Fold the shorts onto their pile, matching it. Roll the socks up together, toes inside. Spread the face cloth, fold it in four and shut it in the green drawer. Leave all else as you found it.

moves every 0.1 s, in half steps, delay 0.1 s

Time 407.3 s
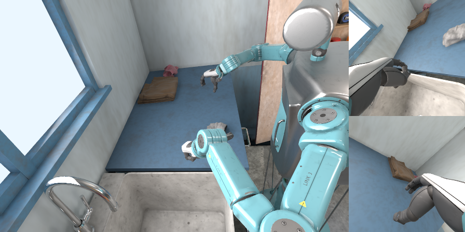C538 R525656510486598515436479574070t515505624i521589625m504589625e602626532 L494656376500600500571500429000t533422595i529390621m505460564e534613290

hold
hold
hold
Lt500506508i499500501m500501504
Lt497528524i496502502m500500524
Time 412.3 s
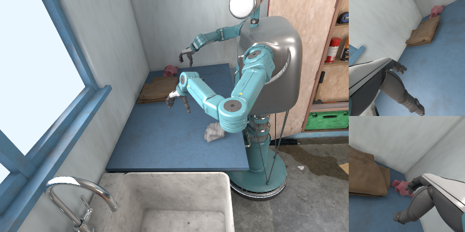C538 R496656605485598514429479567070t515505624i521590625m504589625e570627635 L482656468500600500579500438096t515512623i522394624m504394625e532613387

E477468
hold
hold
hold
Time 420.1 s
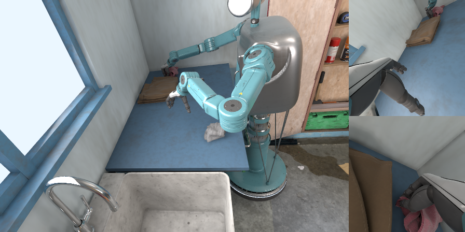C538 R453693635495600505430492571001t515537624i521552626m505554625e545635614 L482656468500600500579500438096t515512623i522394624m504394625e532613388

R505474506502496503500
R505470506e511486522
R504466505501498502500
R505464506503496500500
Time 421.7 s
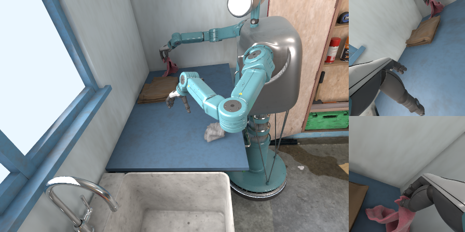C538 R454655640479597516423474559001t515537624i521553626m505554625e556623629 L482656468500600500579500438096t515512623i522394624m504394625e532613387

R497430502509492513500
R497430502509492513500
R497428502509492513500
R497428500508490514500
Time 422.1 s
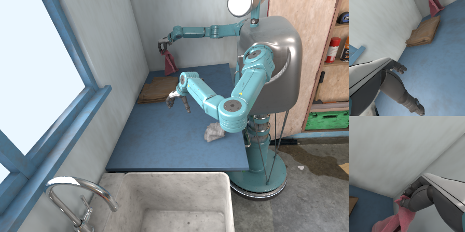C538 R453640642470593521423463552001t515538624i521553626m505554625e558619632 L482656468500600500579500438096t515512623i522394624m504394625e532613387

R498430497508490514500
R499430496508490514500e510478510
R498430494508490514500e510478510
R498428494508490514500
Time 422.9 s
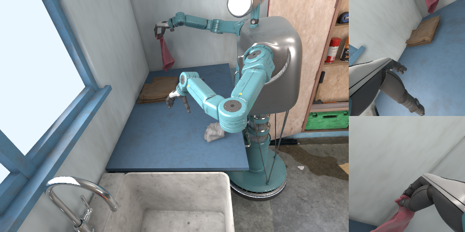C538 R452609640448582525427442536000t516538624i521553626m505554625e561612635 L482656468500600500579500438096t515512623i522394624m504394625e532613387

R500438500505490511500
R500438500504492509500
R502442499504492509500
R502444499503492510500e498478501
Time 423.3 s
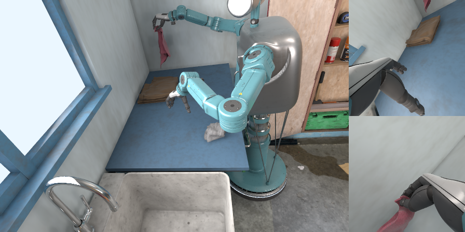C538 R451595640439576524430435528000t516538624i521554626m505554625e561608635 L482656468500600500579500438096t515512623i522394624m504394625e532613387

R501448502502492509500e501478502
R501448502503494508500
R500452500503494508500
R502454499503494508500
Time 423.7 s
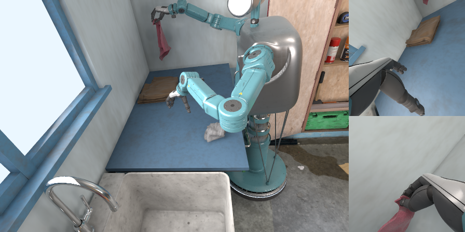C538 R451583640433571522433430523000t516539624i521554626m505554625e561604636 L482656468500600500579500438096t515512623i522394624m504394625e532613387

R503456500503494508500
R501462502502494506500
R500478500
hold
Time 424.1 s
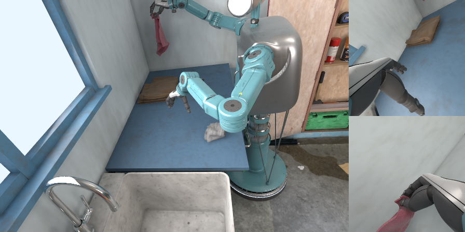C538 R452573639429567520435426518000t516539624i521554626m505554625e560601635 L482656468500600500579500438096t515512623i522394624m504394625e532613388

hold
R500500500
hold
hold
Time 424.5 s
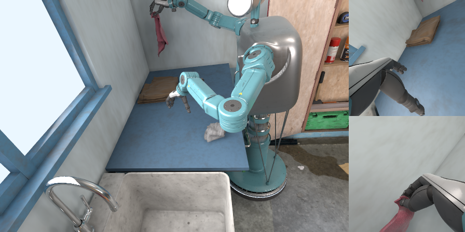C538 R451573639429567520435426518000t516539624i521554626m505554625e560601635 L482656468500600500579500438096t515512623i522394624m504394625e532613388

hold
hold
hold
hold
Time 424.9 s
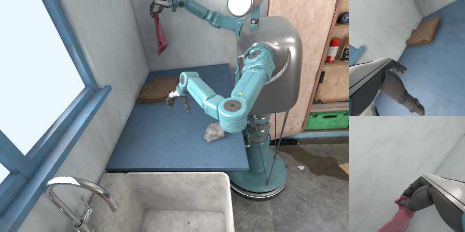C538 R451573639429567520435426518000t516539624i521554626m505554625e560601635 L482656468500600500579500438096t515512623i522394624m504394625e532613387

hold
hold
hold
hold
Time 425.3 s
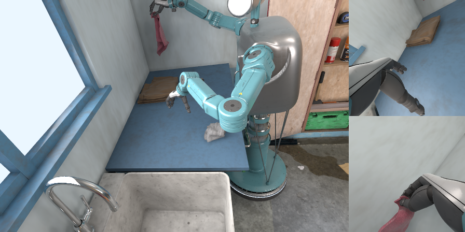C538 R451573639429567520435426518000t516539624i521554626m505554625e560601635 L482656468500600500579500438096t515512623i522394624m504394625e532613387

hold
hold
B498502500
B491509503
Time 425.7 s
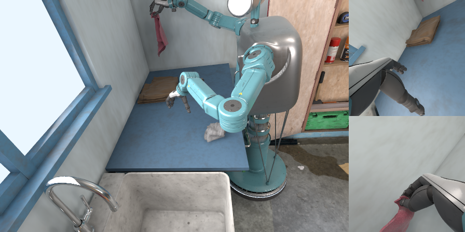C538 R451573639429567520435426518000t516539624i521554626m505554625e560601635 L482656468500600500579500438096t515512623i522394624m504394625e532613387

B481520507
B473529510
B471531510
B476526508
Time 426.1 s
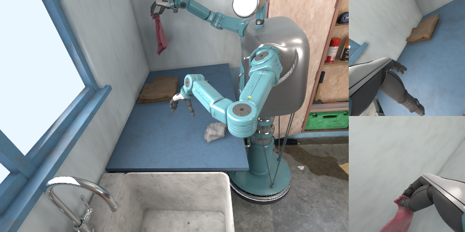C538 R455573628428567519435426517000t516539624i521554626m505554625e563601625 L488656457500600500580500440096t515512623i522394624m504394625e540613377

B486515505
B496509503
B500516504
B499530508
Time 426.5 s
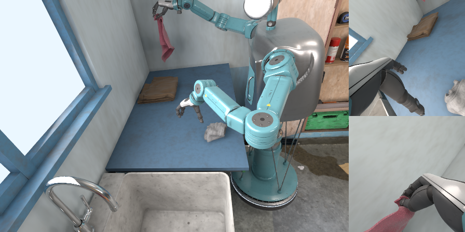C538 R458573615428567518435426516000t516539624i521554626m505554625e567601615 L495656445500600500581500441096t515512623i522394624m504394625e548613366

B497540511
B496539510
B497528507
B499511503
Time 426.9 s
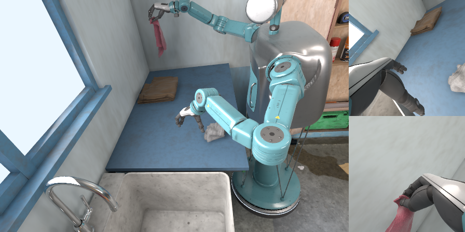C538 R453572594427567516434426513000t516539624i521554626m505553625e562601598 L494656426500600500583500444096t515512623i522394624m504394625e550613350

hold
hold
hold
hold
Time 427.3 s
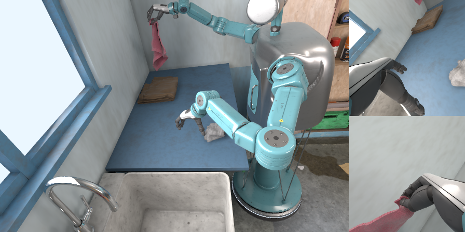C538 R452573593427567515434426514000t516539624i521554626m505553625e561601595 L494656424500600500583500444096t515512623i522394624m504394625e550613347

hold
hold
hold
hold
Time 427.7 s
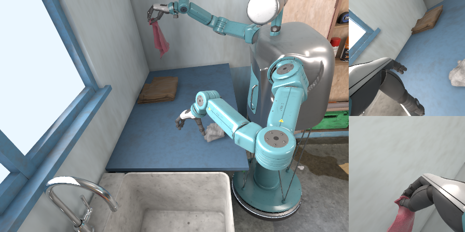C538 R452573593427567515434426514000t516539624i521554626m505553625e561601596 L494656424500600500583500444096t515512623i522394624m504394625e550613347

hold
hold
hold
R509504485500496500500
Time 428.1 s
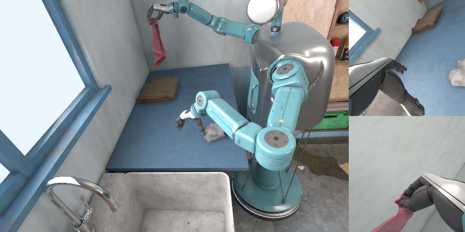C538 R452573592427567515434426513000t516539624i521554626m505553625e561601595 L494656424500600500583500444096t515512623i522394624m504394625e550613347

R520510471500494500500
R524514463499492498500
R525514461499490498500
R525514458501490497500
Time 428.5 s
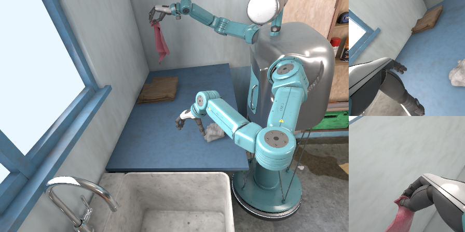C538 R456575587427567512434426511000t516539624i521554626m505553625e563603597 L494656424500600500583500444096t515512623i522394624m504394625e550613347

R526516455501490497500
R524516452499490498500
R526518451499488498500
R526518448502488499500
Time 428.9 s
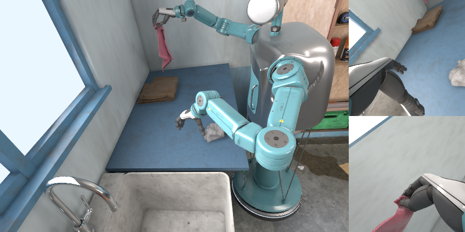C538 R461578577427568507432427506000t516539624i521554626m505553625e567605599 L494656424500600500583500444096t515512623i522394624m504394625e550613347

R525518446501488497500
R521518444499488498500
R520520442499486498500
R520520442501486497500
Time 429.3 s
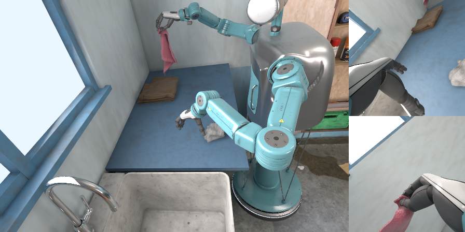C538 R466582565427569500431427500000t516539624i521554626m505553625e569606600 L494656424500600500583500444096t515512623i522394624m504394625e550613347

R519518441501486497500e500500500
R516520440501486497500
R516520440501486497500
R515522438500486496500
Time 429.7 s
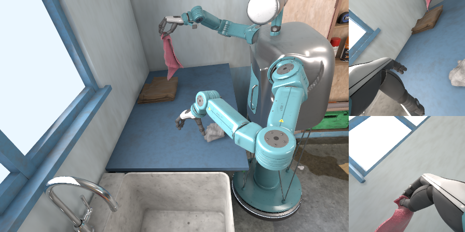C538 R471586552429570494430429493000t517539624i521554626m505553625e568607600 L494656424500600500583500444096t515512623i522394624m504394625e550613347

R514520439500486496500
R512518440501486497500
R513518442501486497500m500487493
R511518443501486497500
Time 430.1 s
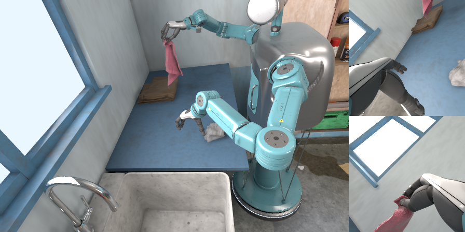C538 R474591539432572487430430486000t517539624i521554626m505553625e565609598 L494656424500600500583500444096t515512623i522394624m504394625e550613347

R510518444501486497500
R508518445501488497500
R507518448501488497500e480504487
R506516449499488498500e479502485
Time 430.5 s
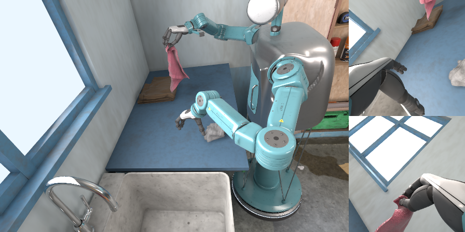C538 R476595526435573480430432479000t518538624i522554626m508553625e561611595 L494656424500600500583500444096t515512623i522394624m504394625e550613347

R503514453499490498500
R503514456502490499500
R504512462502492499500
R502506477
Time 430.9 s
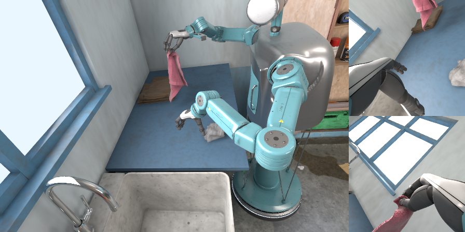C538 R477598516437574476431433473000t518538624i522554626m508552625e556612591 L494656424500600500583500444096t515512623i522394624m504394625e550613347

hold
R500500500
hold
R500500500
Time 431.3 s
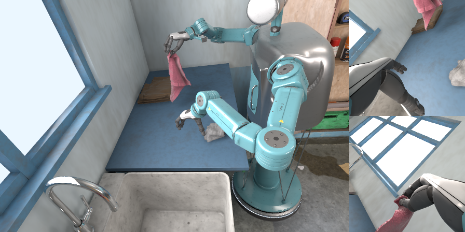C538 R477599513438574475431433472000t518538624i522554626m508552625e554613590 L494656424500600500583500444096t515512623i522394624m504394625e550613347

hold
hold
hold
E504499
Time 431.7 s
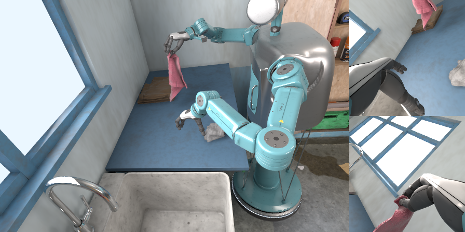C538 R477599513438574475431433472000t518538624i522554626m508552625e554613590 L494656424500600500583500444096t515512623i522394624m504394625e550613347

E521491
E548478
E572467
E579464
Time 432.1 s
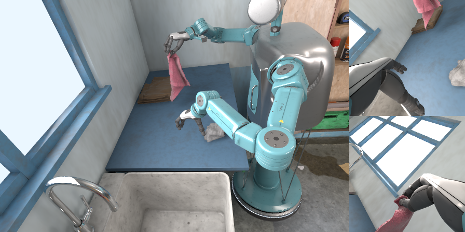C538 R477599513438574475431433472000t518538624i522554626m508552625e554613590 L494656424500600500583500444096t515512623i522394624m504394625e550613347

E563472
hold
hold
hold
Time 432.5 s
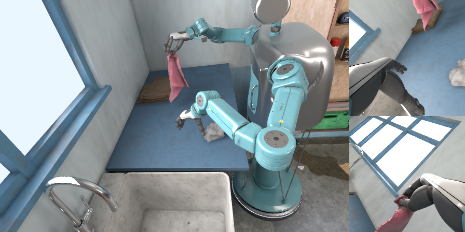C538 R477599513438574475431433472000t518538624i522554626m508552625e554613590 L494656424500600500583500444096t515512623i522394624m504394625e550613347

hold
hold
hold
hold
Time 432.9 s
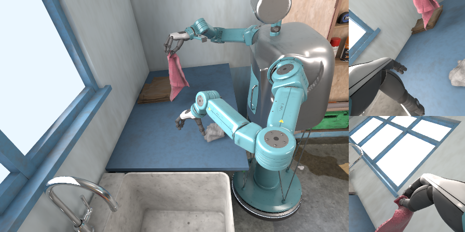C538 R477599513438574475431433472000t518538624i522554626m508552625e554613590 L494656424500600500583500444096t515512623i522394624m504394625e550613347

hold
hold
hold
hold
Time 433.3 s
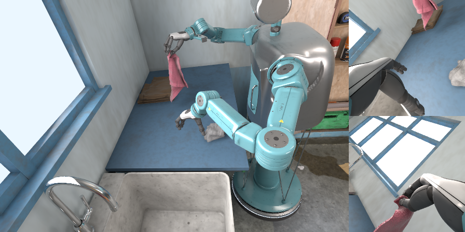C538 R477599513438574475431433472000t518538624i522554626m508552625e554613590 L494656424500600500583500444096t515512623i522394624m504394625e550613347

hold
hold
hold
hold
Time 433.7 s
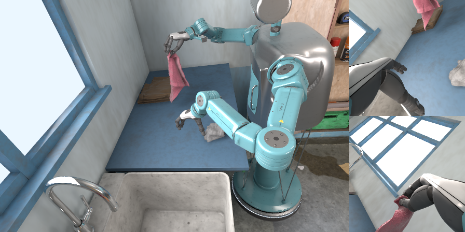C538 R477599513438574475431433472000t518538624i522554626m508552625e554613590 L494656424500600500583500444096t515512623i522394624m504394625e550613347

hold
L501500518505504505500t500491501i500504501m500505500
L502502536510508510500t500485501i500510501m500510500
L505502548512510512500t500484501i500513501m500512500
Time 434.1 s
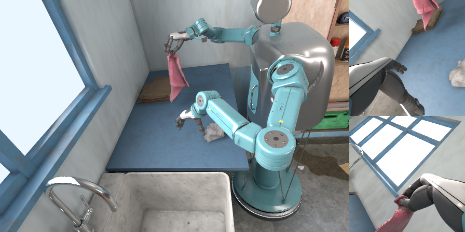C538 R477599513438574475431433472000t518538624i522554626m508552625e554613590 L494656425499600501582502443096t515511623i522395624m504394625e550614347

L503504552515510514500t500487500i500512500m500512500
L502504555517512515500t500494500i500511500m500512500
L504504558517512515500t500494500i500502500m500502500
L505504562517512517500t501481499i499511500m500506500
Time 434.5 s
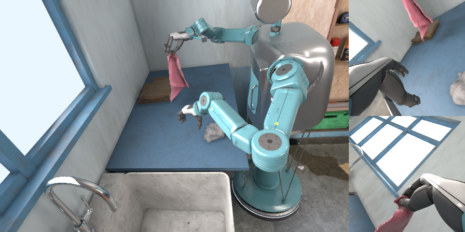C538 R477599513438574475431433472000t518538624i522554626m508552625e554613590 L495657437489599512577516438068t515493624i521411625m504409625e548618349

L503504562517514517500t500498500i500503500
L503504564519514517500t500491500i500507500m500505500
L503504564520514519500t500508500i500498500
L503504564520514519500
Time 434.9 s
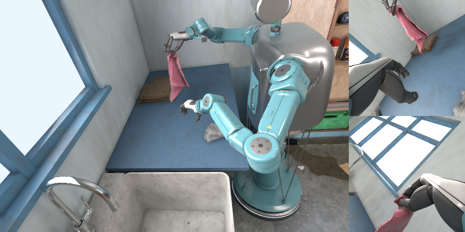C538 R477599513438574475431433472000t518538624i522554626m508552625e554613590 L495657451479594526567534434054t515485624i521417626m504415625e545625353

L503506564517512517500t500507500i500498500e489540528
L503506562517512517500
L503504560517512517500
L502504555517512515500
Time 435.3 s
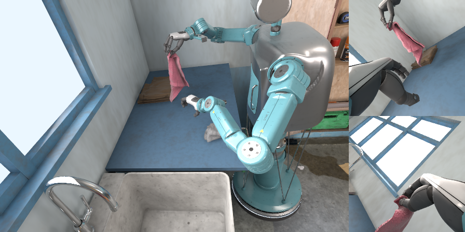C538 R477599513438574475431433472000t518538624i522554626m508552625e554612590 L495658465470586541555551434060t515490624i521416626m504415625e543634359

L503504552515512514500
L503504548515510514500
L501504540512508512500
L500502524507504507500
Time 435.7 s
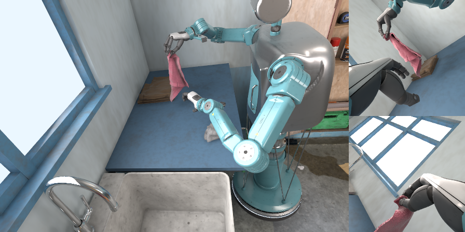C538 R477599513438574475431433472000t518538624i522554626m508552625e554613590 L496659477465577553543564436060t515491624i521416626m504415625e542643366

hold
hold
hold
hold
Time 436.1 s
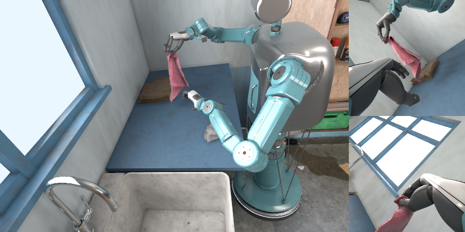C538 R477599513438574475431433472000t518538624i522554626m508552625e554613590 L496659481464574556540567437060t515491624i521416626m504415625e542646369

hold
R500500500500496500500 L498498500503500495500t500494500i500505500m500506500
R498500502500492500500 L494496503508498490500t500488500i500511500m500511500
R498500502500490500500 L492494503510498488500t500488500i500512500m500512500
R498500502500488500500 L494494503510498488500t500496500i500502500m500501500
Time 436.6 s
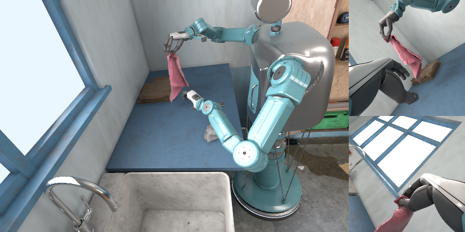C538 R477599513439574472432433469000t518538624i522554626m508552625e555612591 L495658481467574559544567440046t515484624i521423626m504423625e542646369

R498500500500488500500 L494494501512498488500t501484497i500510498m500505499
R498500502500488500500 L494494503512498486500t500498500i500502500m500503500
R498500502500488500500 L492494503512498486500t500492498i500509498m500505499
R498500502500486500500 L492492503514496485500t501481495i499515497m500509498
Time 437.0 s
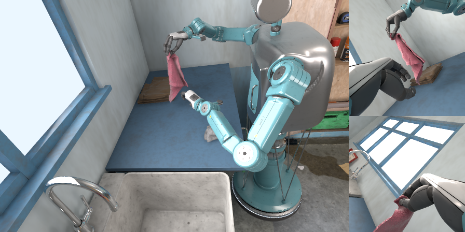C538 R477599513442574467435433463000t518538624i522554626m508552625e557612592 L494657482474572565551567446029t516474624i521430625m505428625e543647369

R498500500500486500500 L494494503514496485500t500504501i500498501m500500501
R498500502500486500500 L494494503513498483500m500498501
R498500502500486500500 L492492503513498483500t499514503i501490502
R498498502500486500500 L491492504515496483500i500496500
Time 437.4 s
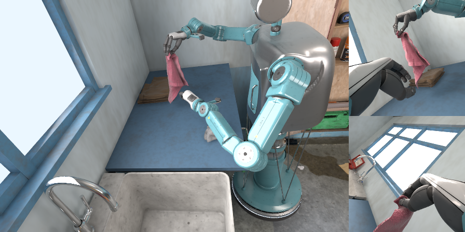C538 R477599513446574461439433457000t518538624i522554626m508552625e558611593 L493655483480567571560566454029t516474624i521431626m504429625e543649370

R498500502500486500500 L492494503515496483500
R498500502500486500500 L492492503515496483500
R498500500500484500500 L493492505515496483500
R496500501500484500500 L493492505515496483500
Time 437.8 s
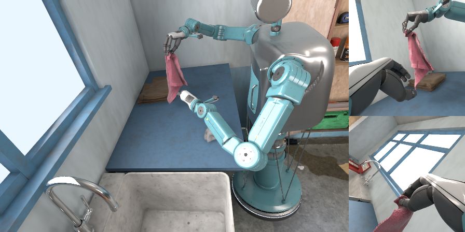C538 R477599513450574456444433451000t518538624i522554626m508552625e559611594 L491653484486561578569562464034t515478624i521429625m504428625e544651372

R496500503500484500500 L492494503515498481500
R498500502500484500500e495498497 L491492504515498481500
R498500502500484500500 L491492506515496483500
R498498502500486500500 L493492505517496483500
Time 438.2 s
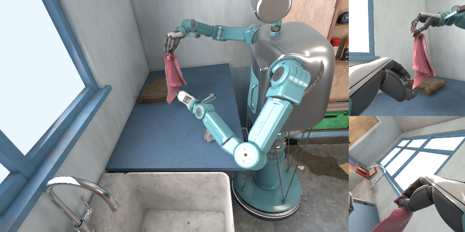C538 R476599514456574450451433444000t518538624i522554626m508552625e558611593 L490651485493553584578555472034t515478624i521429625m504428625e544652374

R498500502500484500500 L492494503517496481500
R496500501500484500500 L492492503515496481500
R496502501500484500500 L493494505515496481500
R498500502500484500500 L493494505515496481500
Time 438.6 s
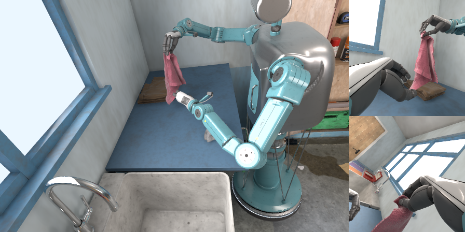C538 R476599514462574445457433439000t519538624i522554626m508552625e556613591 L488649486497543590586547480034t515478624i521429625m504428625e546656377

R498498502500484500500 L493492505515496483500
R496500501500486500500 L492492503515496483500
R496500501500486500500 L493494505517496483500
R498500502500484500500 L493494505515496483500
